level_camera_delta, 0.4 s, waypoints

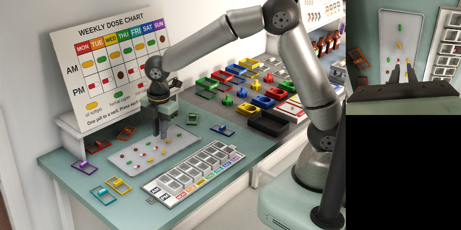R -46 696 1063, 1 100 -1, 81 -1 -59, 19. Base. Camera 1616, 0 51 86, 100 1 0

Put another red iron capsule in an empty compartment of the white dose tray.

R485521508500498501500 B500500500
